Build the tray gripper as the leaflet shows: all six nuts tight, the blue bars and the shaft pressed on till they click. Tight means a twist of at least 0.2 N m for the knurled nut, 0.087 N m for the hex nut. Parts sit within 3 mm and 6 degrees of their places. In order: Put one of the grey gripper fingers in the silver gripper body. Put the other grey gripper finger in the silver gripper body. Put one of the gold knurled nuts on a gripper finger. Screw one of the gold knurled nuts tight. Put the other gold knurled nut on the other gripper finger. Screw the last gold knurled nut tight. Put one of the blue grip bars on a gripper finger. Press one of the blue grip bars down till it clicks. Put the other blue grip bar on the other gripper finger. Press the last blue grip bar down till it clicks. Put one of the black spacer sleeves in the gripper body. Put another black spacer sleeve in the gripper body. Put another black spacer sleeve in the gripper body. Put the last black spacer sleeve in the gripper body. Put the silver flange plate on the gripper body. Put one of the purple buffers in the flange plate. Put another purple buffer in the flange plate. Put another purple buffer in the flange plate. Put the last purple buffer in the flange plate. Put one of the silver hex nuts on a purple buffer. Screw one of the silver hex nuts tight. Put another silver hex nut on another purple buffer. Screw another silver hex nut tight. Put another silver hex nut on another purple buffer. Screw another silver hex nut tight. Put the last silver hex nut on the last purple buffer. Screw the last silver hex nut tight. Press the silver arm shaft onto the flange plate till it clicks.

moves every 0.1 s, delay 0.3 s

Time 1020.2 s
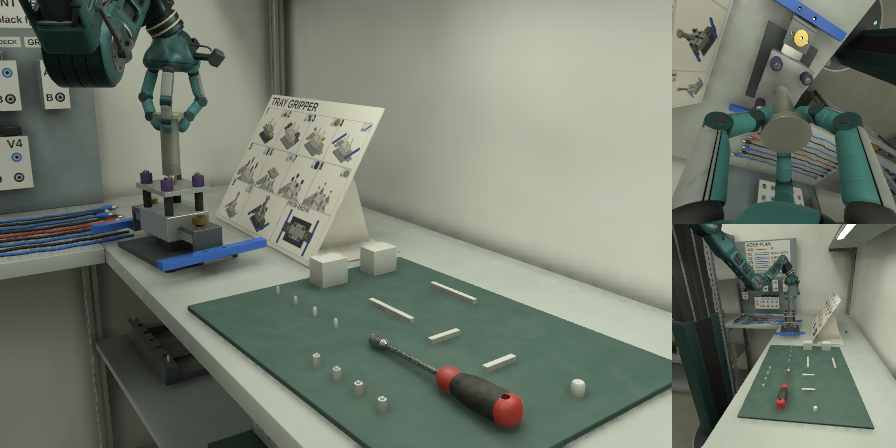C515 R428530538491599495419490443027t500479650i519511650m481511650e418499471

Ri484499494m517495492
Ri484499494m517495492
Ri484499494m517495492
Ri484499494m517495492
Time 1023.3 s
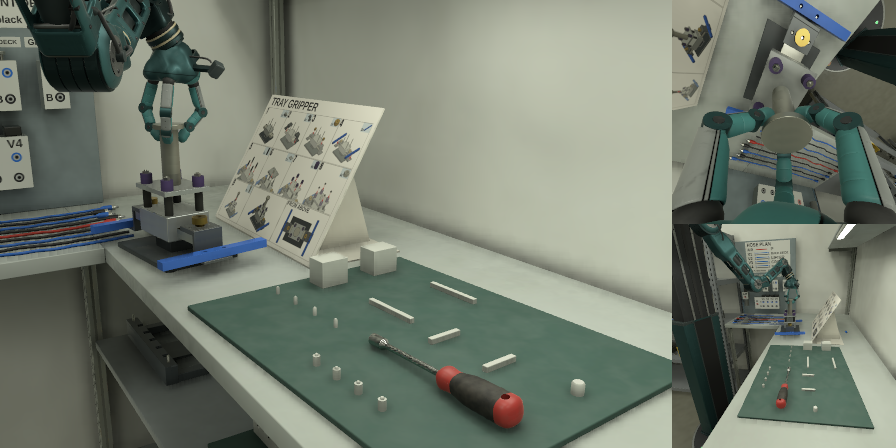C515 R428534538491599495419490443027t500479649i520511650m481511650e418500470

Rt500503499i484499494m517495492
Ri483499494m517495492
R501499500i483499494m517495492
Ri483499494m517495492
R501499500i483499493m518495492
Ri483499494m518495492
Ri484499494m518495492
Ri483499493m518495492
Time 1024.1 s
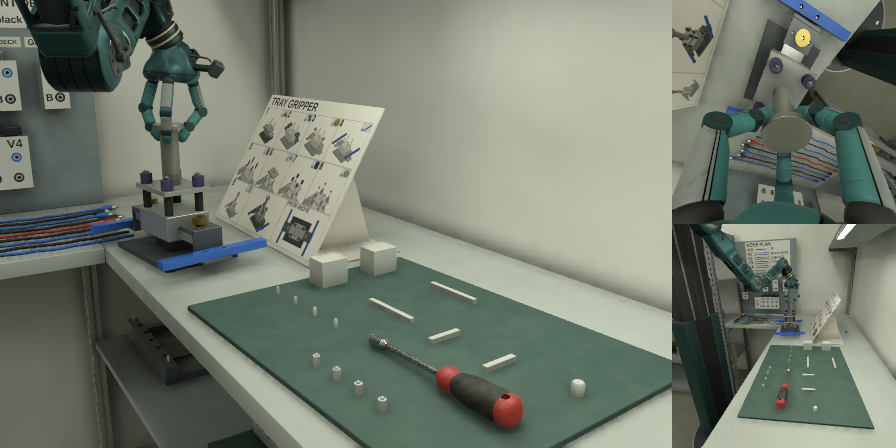C515 R428534538491600495419490443027t500479649i520511650m481511650e418500470

R501500500t500502499i492499497m509497496
Rt500501500i499500500m501500500
Rt500499500i501500500m499500500
Rt500498500i501501500m499501500
Rt500497500i501501500m499501500
Rt500496500i502501499m498501499
Rt500489502i509505501m490506501
Rt500483502i514508501m485509501
Rt500479502i518510502m482511502
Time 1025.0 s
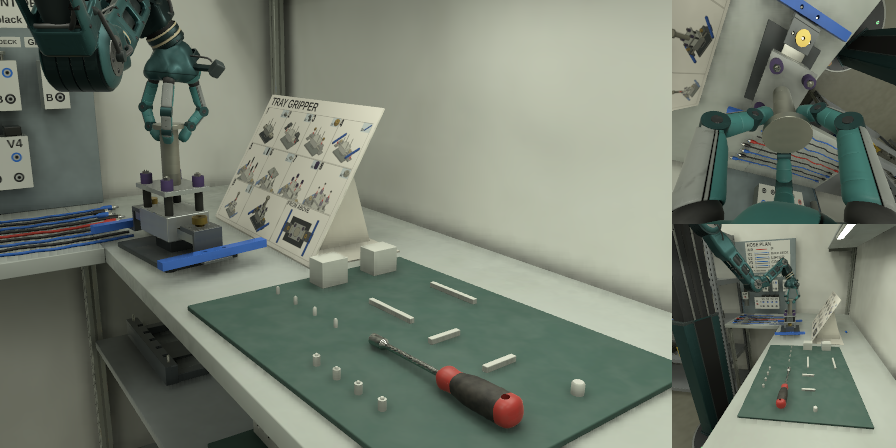C515 R428534538491600495419490443033t500476650i522513651m479512651e418500470

Rt500484501i514508501m486508501
hold
hold
Ri502501500
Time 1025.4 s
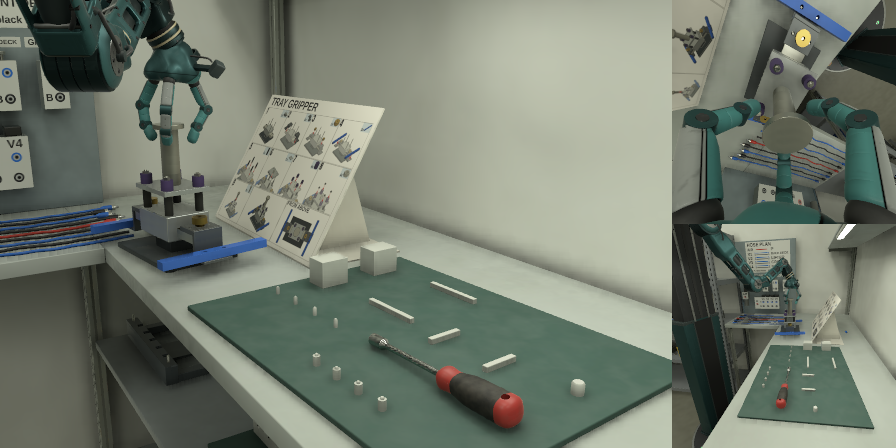C515 R428534538491599495419490443068t500457652i536521652m463521652e418500470

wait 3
R500490500
R500482500
R500486500501500498500
R499495499502500497500
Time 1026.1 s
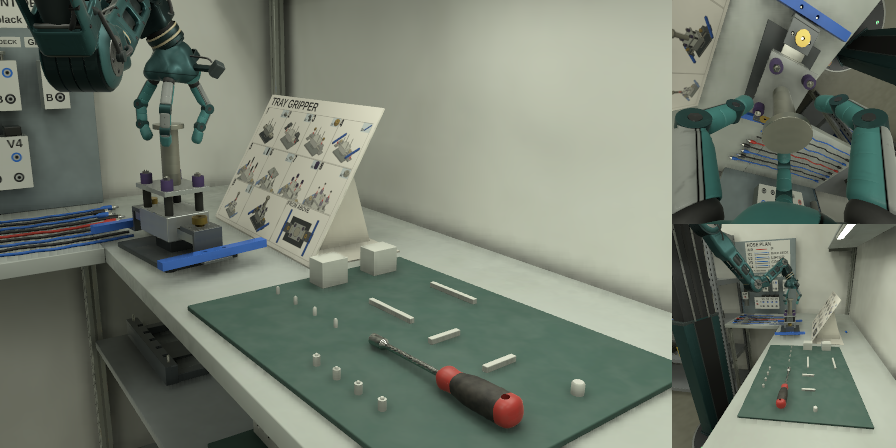C515 R428534538491599495419490443081t500451652i542524652m458524652e418500470

R499492499502500496500
R499484500502500496500
R499479500502500495500
R499480499502500496500
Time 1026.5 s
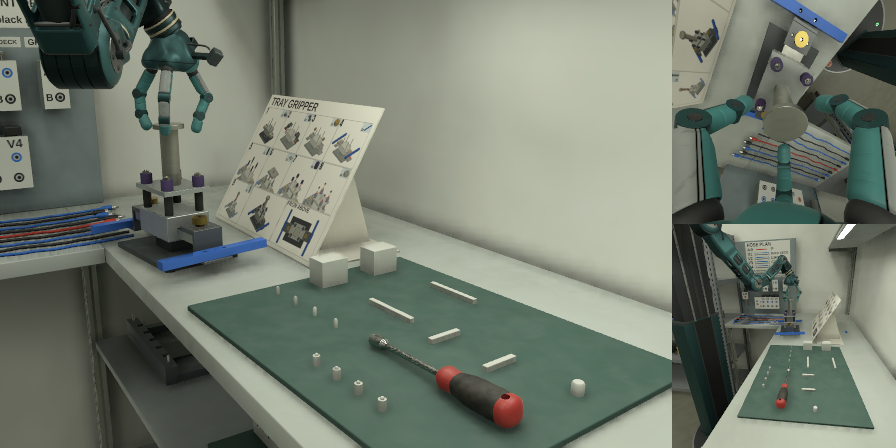C515 R428529538493600496418493443081t500451652i542524652m458524652e417499471

R499487500
R499495500
R500499500
hold
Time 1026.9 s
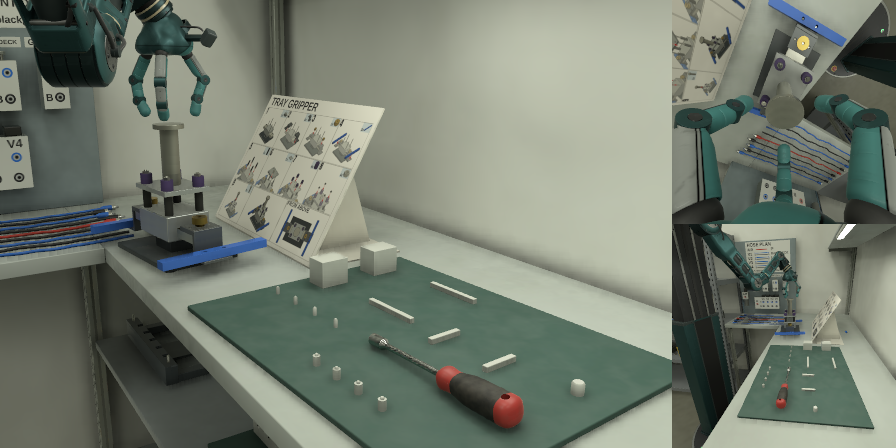C515 R428522538500600500418500443081t500451652i542524652m458524652e415498472

R501500499500501500500t500503500i498499500m502499500
R506500493501503499500t500508500i493496500m507496500
R514500486501506499500t500512500i490494500m510494500
R524501476502511500500t500512500i490494500m510494500
R533501467503515500500t500511500i490494500m510494500
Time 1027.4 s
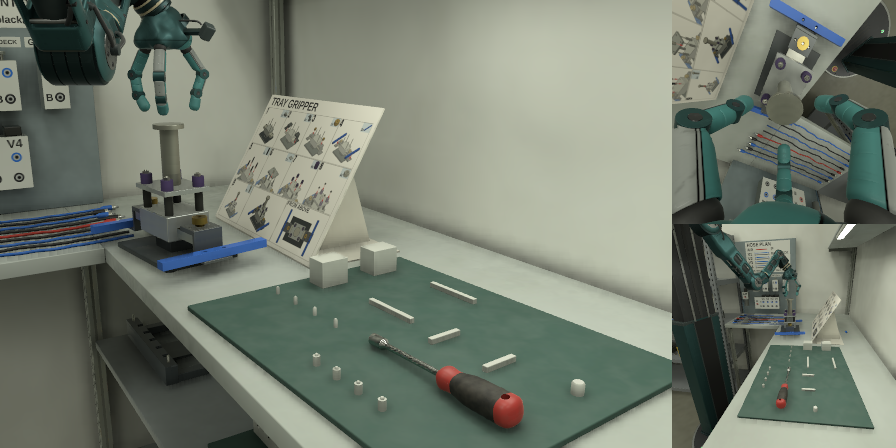C515 R428521538500600500418500443081t500452652i542524652m458524652e415498472

R538501462504518500500t500511500i490494500m510494500
R538500461504518499500t500511500i490494500m510494500
R538502461503518499500t500511500i490494500m510494500
R538504462502519499500t500502500i498499500m502499500
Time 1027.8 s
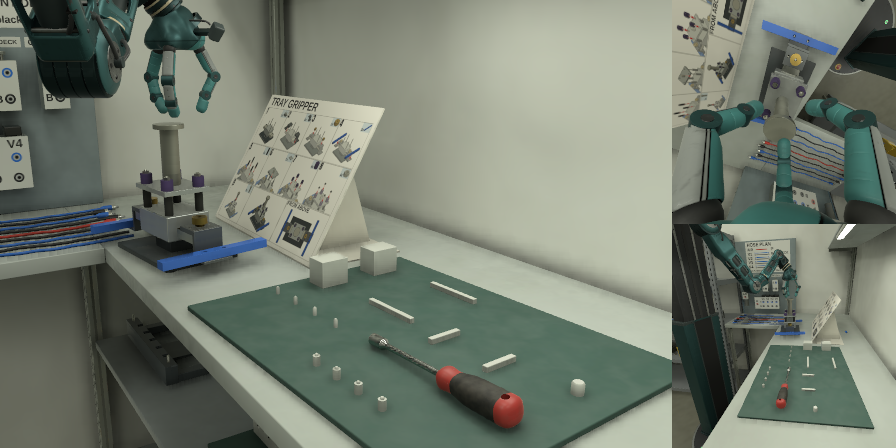C515 R437521529501600503411502455055t500465652i531518652m469518652e419503466

R538508464501519500500t500509497i489493495m511494495
R538512466500519500500t500502500i498499500m501499500
R537518468499519500500t500503501i497498501m503499501
R536522470499519500500m500500503
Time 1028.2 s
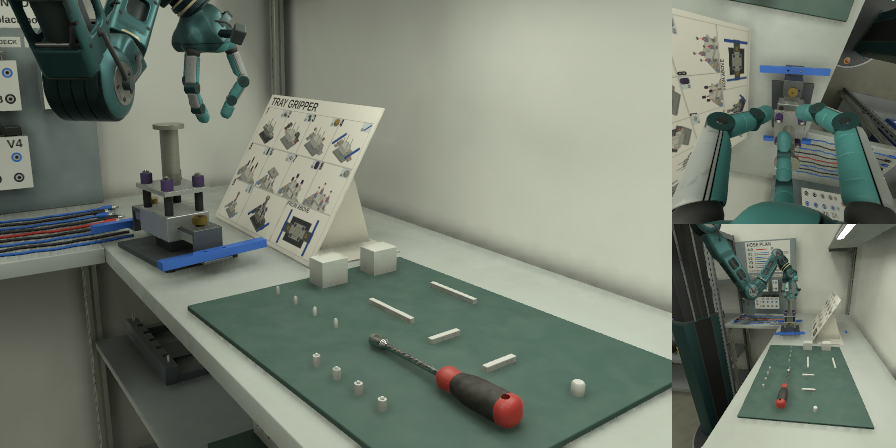C515 R452522513503600508402505481031t500477652i521512652m479512652e424509456

R534525472498519501500t500508496i490494495m510494495
R533527474497519502500t500521489i475486484m525486484
R534527475496519502500t500499501i501500501m499500501
R536525475497518502500t500492504
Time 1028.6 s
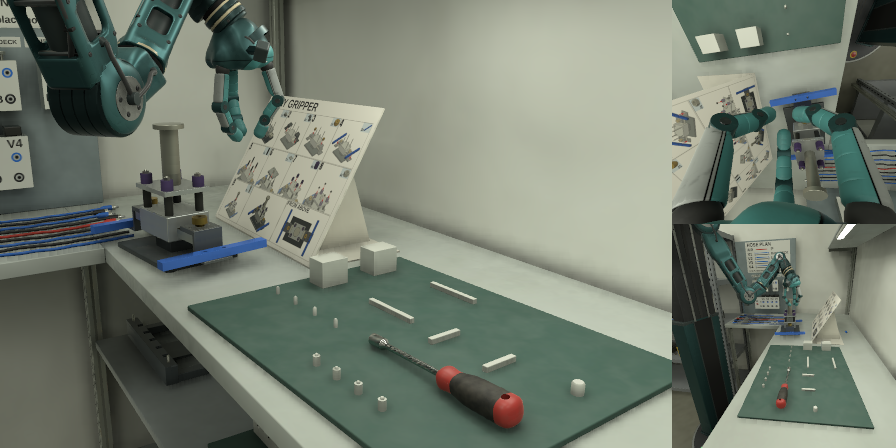C515 R468528499504600507400504508025t500480653i518510652m482510652e429512448

R538522475498518502500m490506506
R540519475498519501500
R543516475499519500500
R545514476500519500500
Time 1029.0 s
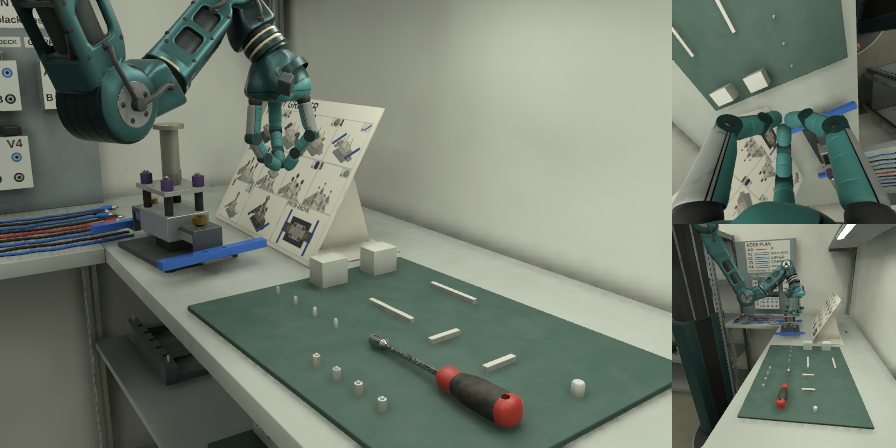C515 R482539488502600502406501534011t500485651i512507650m488507650e434513443

R546512476500519500500
R546511476499519500500
R540511474499519499500
R532512471500519499500
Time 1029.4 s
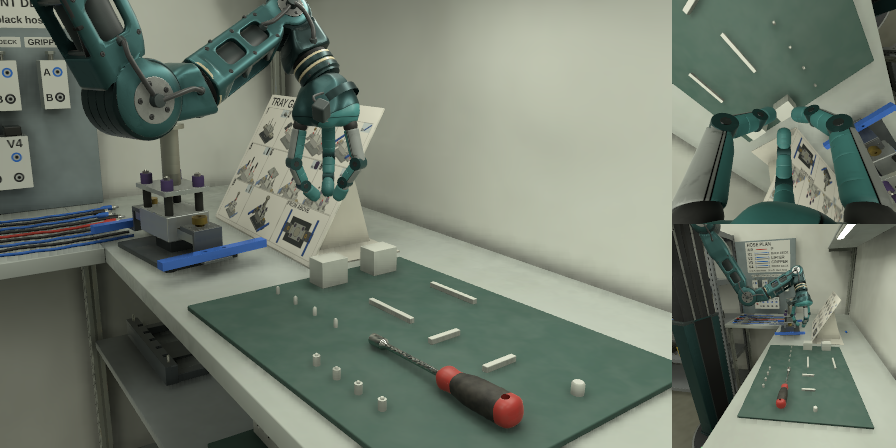C515 R499547478500600501419500558022t500480652i517510653m483510652e442511442

R517513466500519499500
R503513461500518499500
R489514460500516500500
R481513461500514500500
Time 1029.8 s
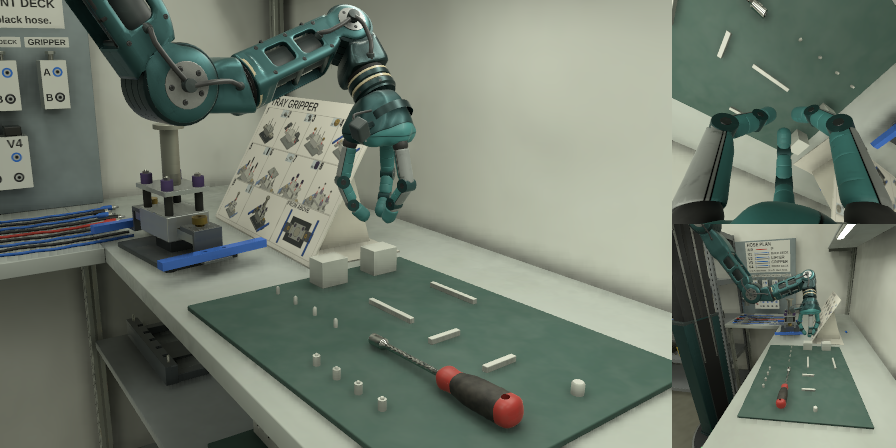C515 R516552467500600500438500578022t500480652i517510653m483510652e453507442

R477513463500513500500
R476512464500513500500
R475512464499513500500
R475513463499513500500
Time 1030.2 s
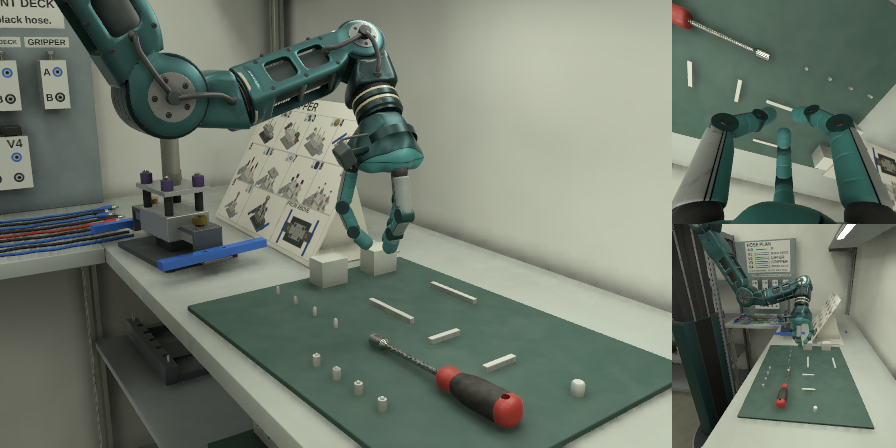C515 R513557451500600501458500591022t500480652i517510653m483510652e449511434

R475513463500513500500
R476512465500512500500
R480509471499510500500
R486507479499507501500
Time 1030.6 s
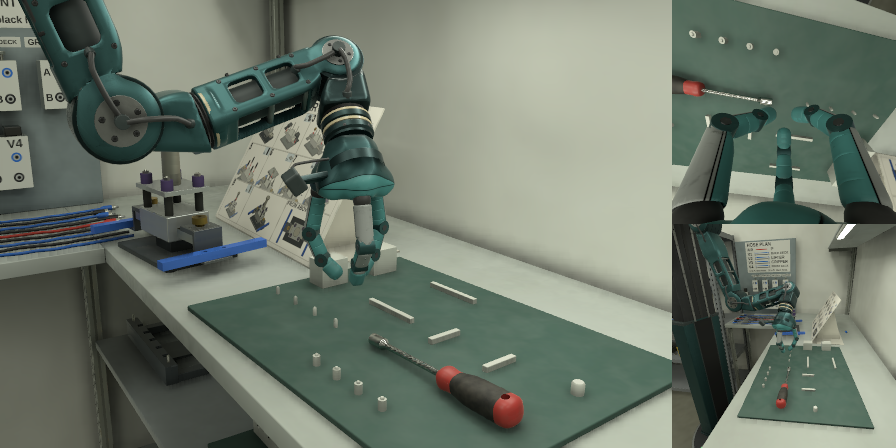C515 R503563436501600500476500597022t500480652i517510653m483510652e439516425

R493504489500504501500
hold
hold
hold
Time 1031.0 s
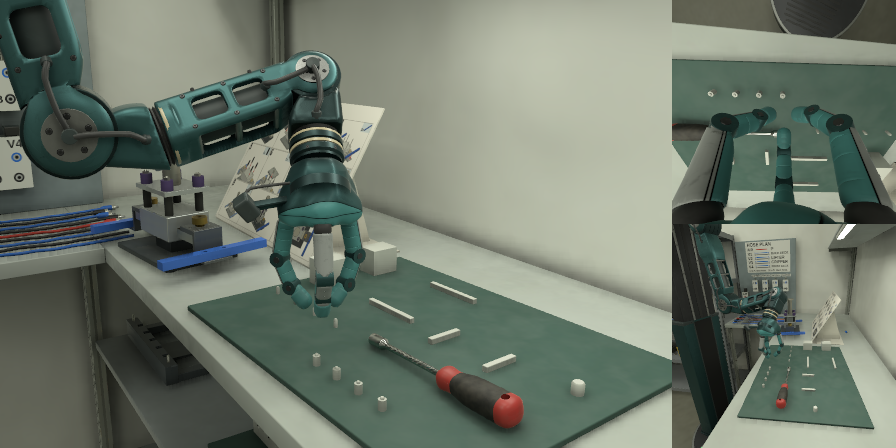C515 R495566423501600500490500600022t500480652i517510653m483510652e431518420

R500507500499501500500
R500514500499503500500
R500520501500504500500
R501523501500505500500
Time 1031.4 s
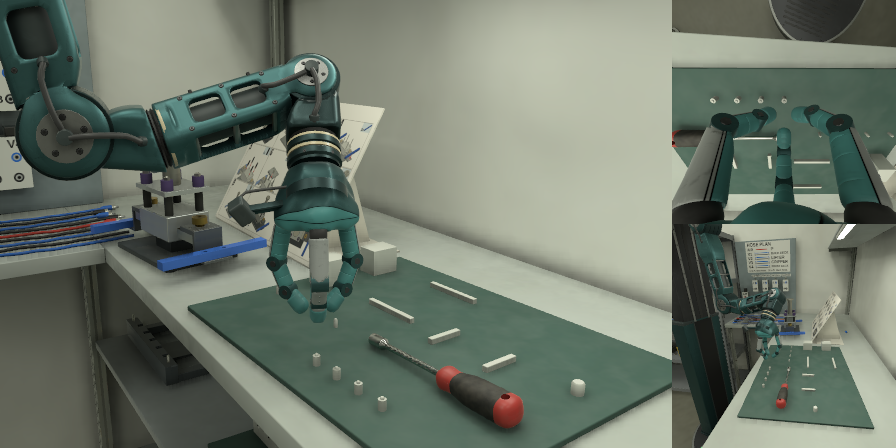C515 R494567422500600501491500600022t500480652i517510653m483510652e430518419

R501524500
R501521500500502500500
R500516500
R500511500
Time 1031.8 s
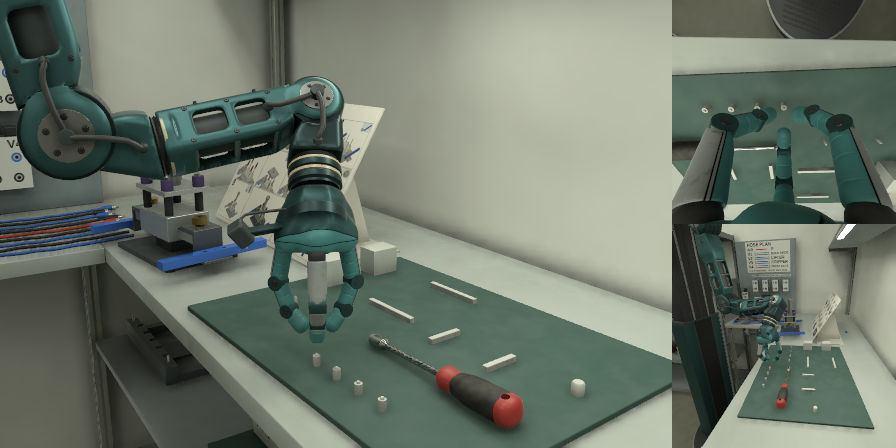C515 R494575423500600500497500600022t500480652i517510653m483510652e431518420

hold
hold
R500500500
hold
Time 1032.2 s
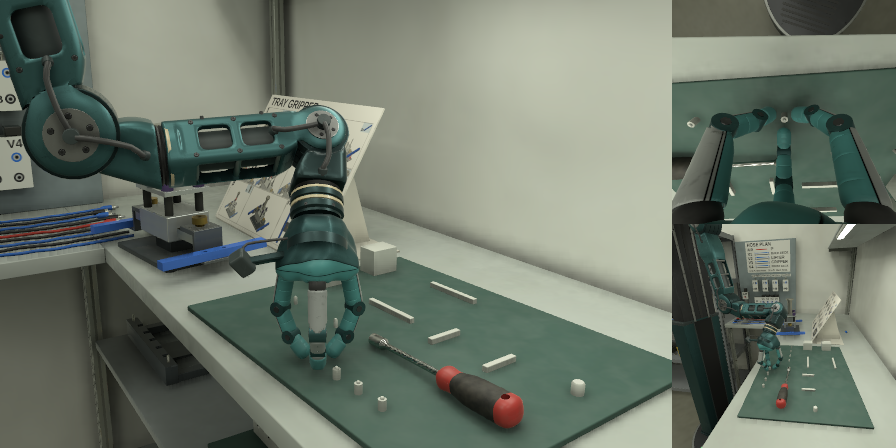C515 R494582423500600500498500600022t500480652i517510653m483510652e432518420

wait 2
Rt500505500i495497500m504498500
hold
Rt500505500m504498500
Rt500505500i495497500m505497500
Rt500505500i495497500
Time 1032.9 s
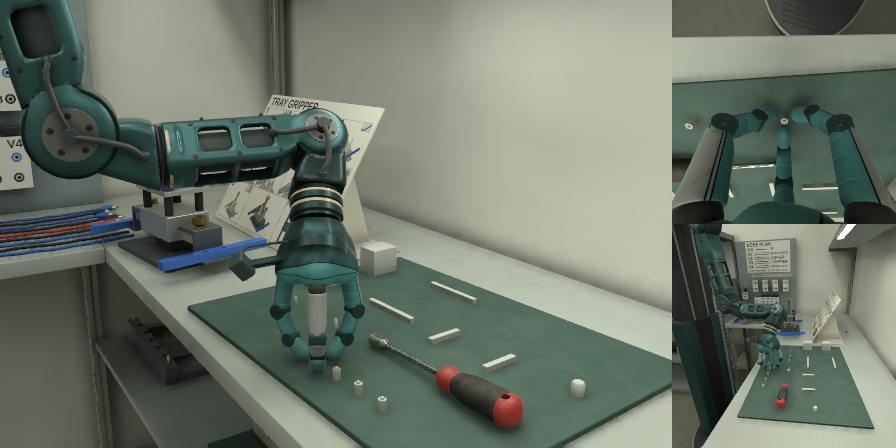C515 R494582423500600500498500600021t500481652i516509653m484509652e431518420

Rt500505500i495497500m505497500
Rt500501500i499500499m505497500
Rm505497500
Rt500508496i488493493m509495494
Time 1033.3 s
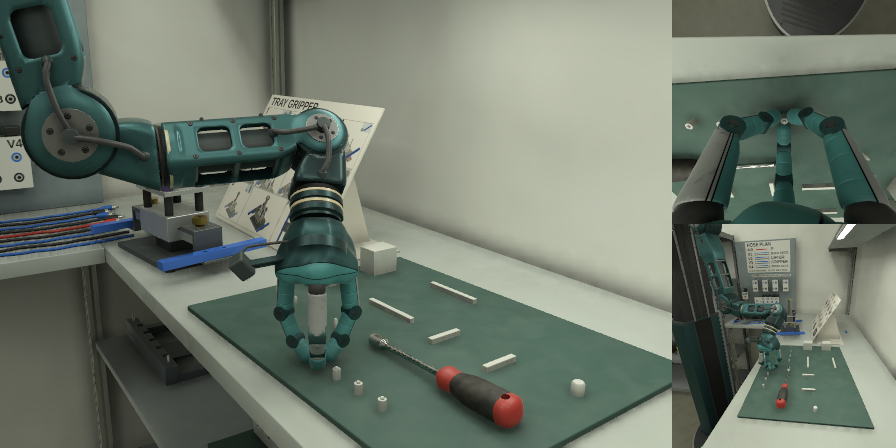C515 R494582423500600500498500600008t500488653i511506653m489506653e431518420

Rt500520489i474485482m522487483
Rt500525485i468481475m528484476
hold
hold
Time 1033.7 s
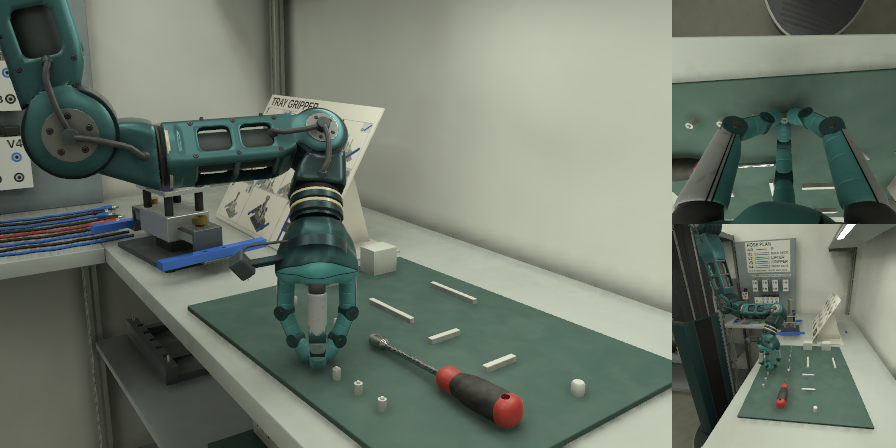C515 R494582423500600500498500600006t500489653i511506653m492505654e431518420

R504499503i470482476
R509499506
R515499510t500525484i468481474m528484476
R520499513t500527481i465479469m531483472
R522499514t500530478i462478464m533481467
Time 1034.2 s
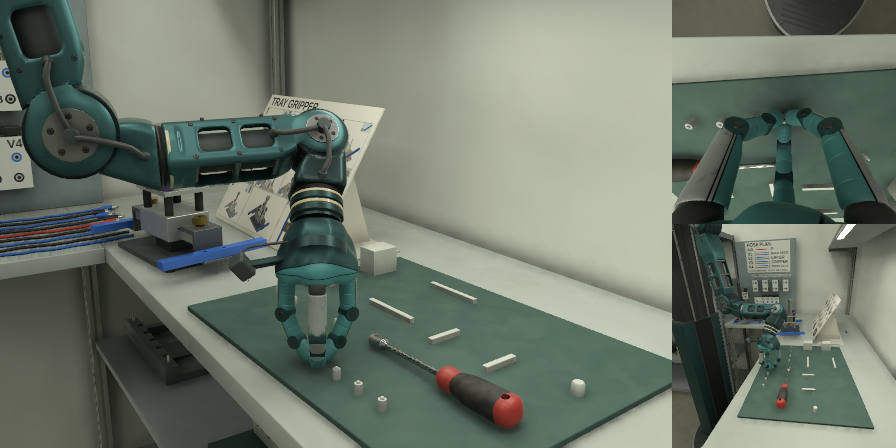C515 R494582423500600500499500600002t500490652i509505653m493504652e432518420

R522499514t500531477i461477462m535480465
R521499513i461477462
R521499514i461477462
R521499514
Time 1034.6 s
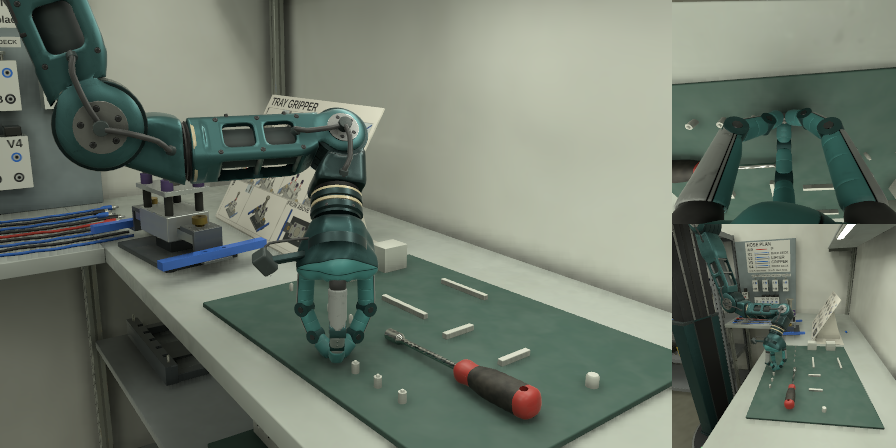C515 R501582427500600500498500600002t500491652i509505653m493504652e439516423

R522499514
R521499514
R520499513i462477463m534481466
R517499511i461476462
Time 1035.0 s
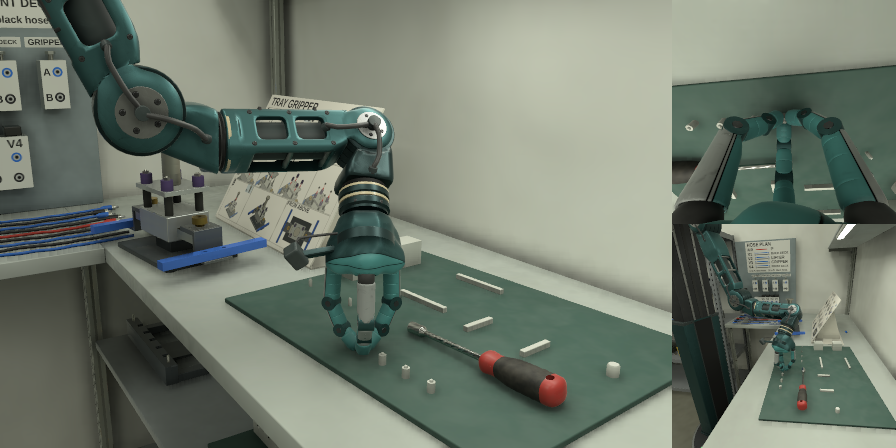C515 R509582432500600500499500600002t500491652i509505653m494504651e448513427

R514499509t501531477i461476462
Rt501531477i462476462m534481466
R504499503t501531477i462476463
Rt501529479i464477466m532482469
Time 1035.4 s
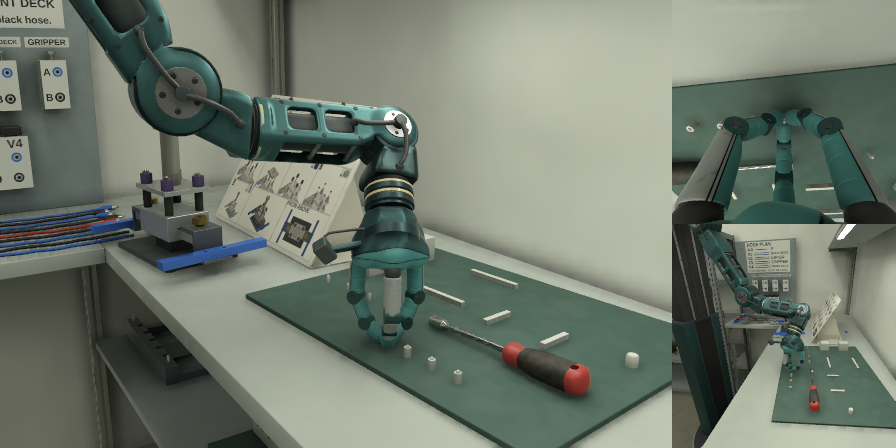C515 R516582436500600499499501600002t500491652i509505653m494504651e457508431

Ri463477465m533482469
Rt501524484i469480474m527485477
Rt500509495i488492493m510494493
Rt500499500i501500500m499500500
Rt500499500
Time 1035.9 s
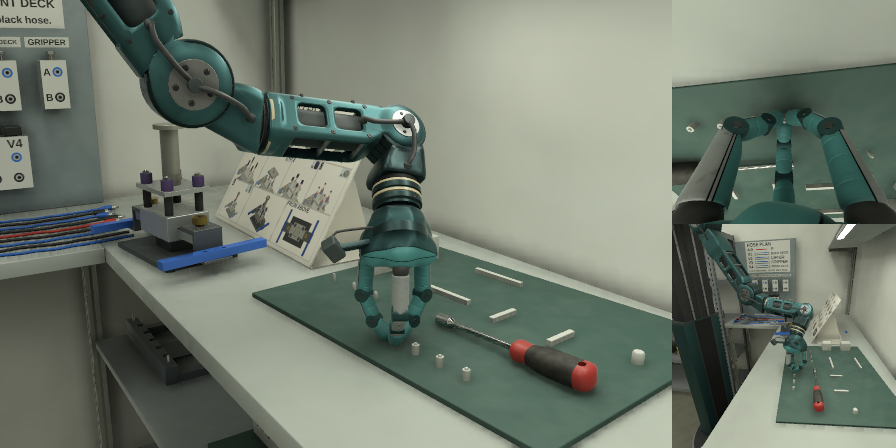C515 R518582438500600500498500600003t500490652i509505653m494504652e459507432

Rt500499500i501501500m499501500
Rt500499499i501501499m499501499
Rt500495499i504502499m494503500
Rt500492499i506504499m492505500
Rt500493500m493504501
Rt500497501i503502500
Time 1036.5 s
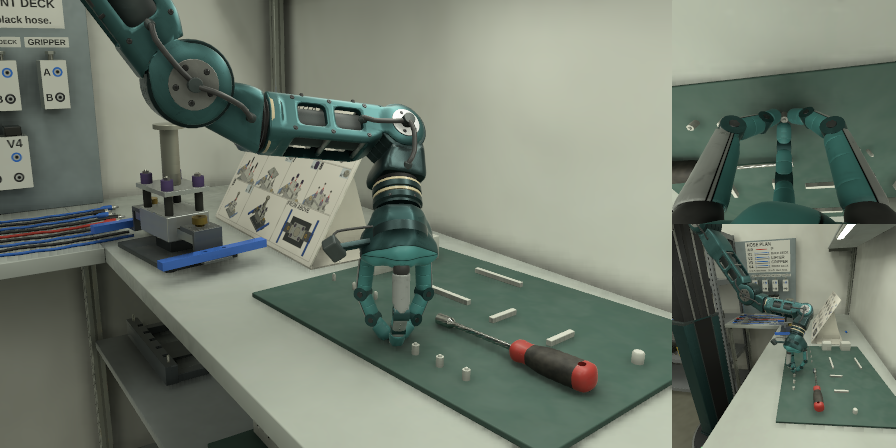C515 R518582438500600500498500600008t500487652i512507653m492505651e459507432

hold
Rm499501500
Rt500501500i499500500
hold
hold
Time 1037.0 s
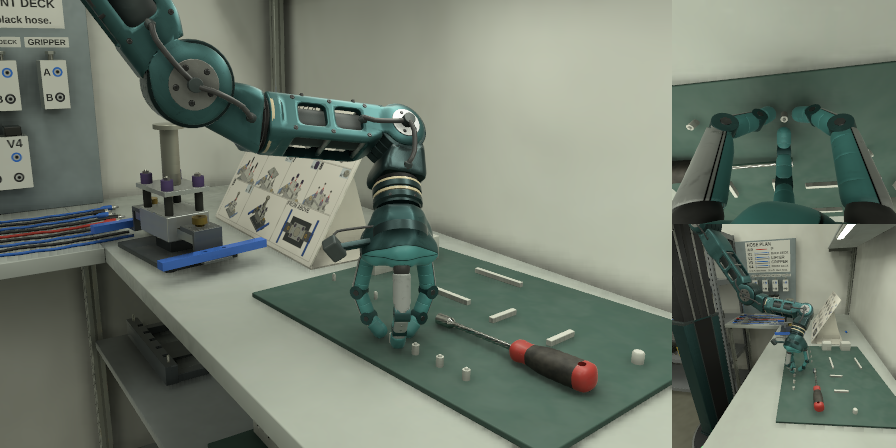C515 R518582438500600500498500600022t500480653i517510652m484509652e459507432

R500490500
R500480500
R500476500
R499478500
R500486500
R500494500
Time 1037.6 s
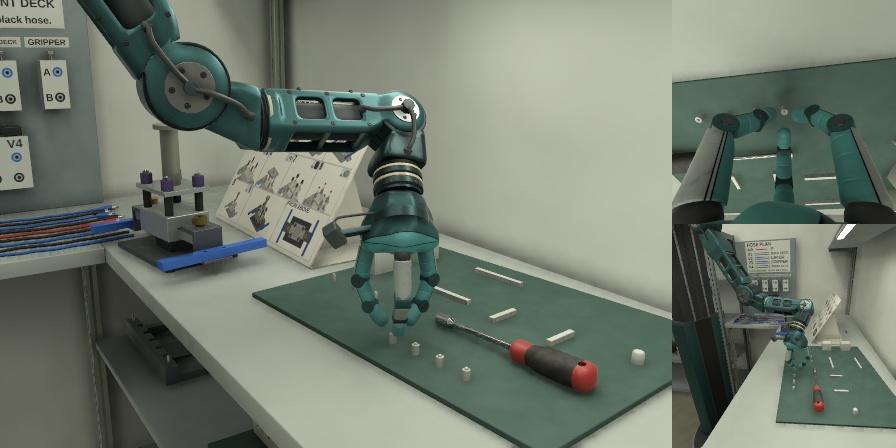C515 R519577438500600500498500600022t500481653i517510652m484509652e458507432

hold
hold
R497497503500495500500t500497500i502501500m497502500
R494494506500489500500t500492500i507504500m493504500
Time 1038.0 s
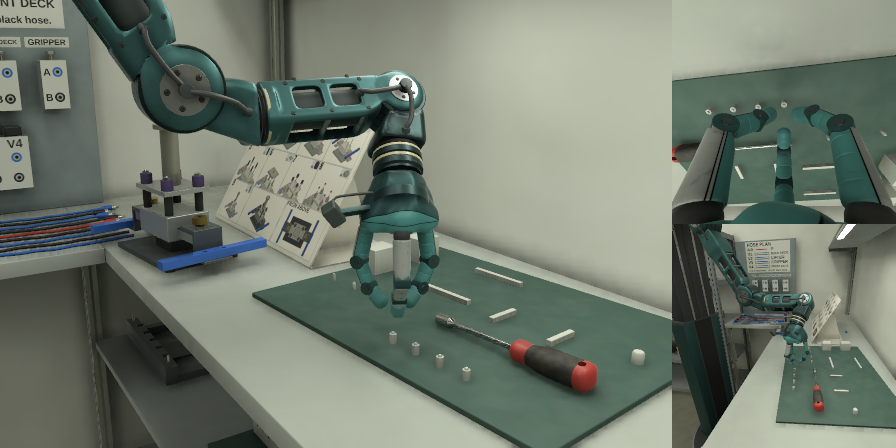C515 R518572438500600500498500600022t500481653i517510652m484509652e457508431

R491492508500485500500t500486500i512507500m488507500
R490490508500483500500t500483499i515509500m485509500
R489490509500482500500t500482499i517510500m484509500
R490490509500482500500t500486500m487508500
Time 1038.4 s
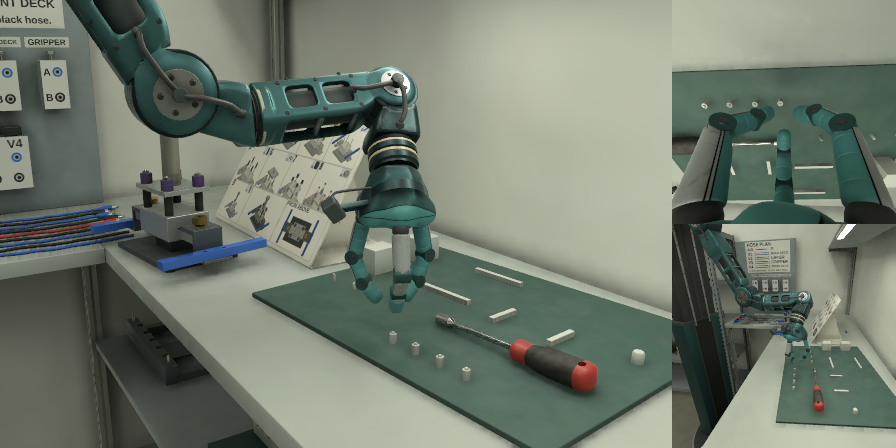C515 R517570439500600500488500599031t500476653i520512652m480512652e455509431

R490490509500482500500i508505500
R490490509500482500500
R490490510500482500500
R490490510500482500500
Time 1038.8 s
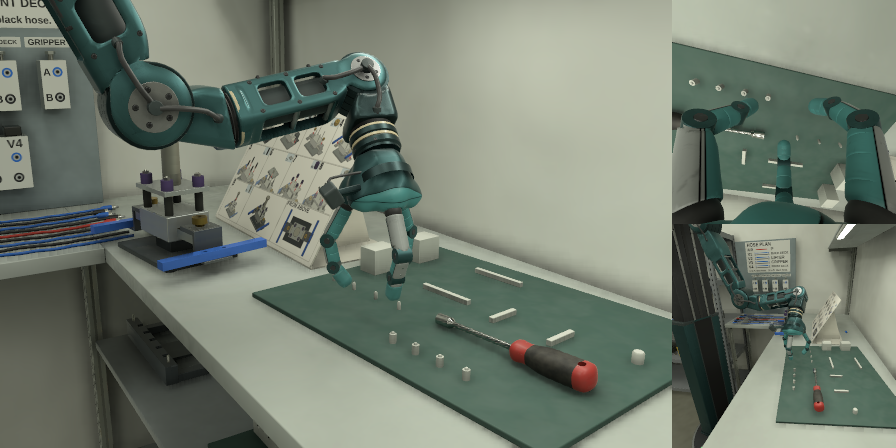C515 R513566443500600500463500593070t500456652i537521652m463521652e448512430

R490490509500482500500
R490490509500481500500
R489490509500482500500
R490489510500482500500
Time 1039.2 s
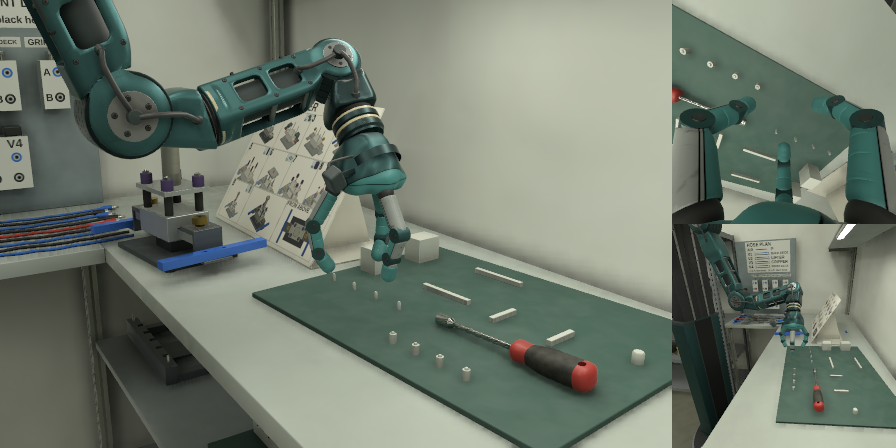C515 R508562447500600500441501581075t500454653i539523652m461523652e442515429

R490489510500482501500
R490490510501482500500
R489490509501482500500
R490490508500482500500
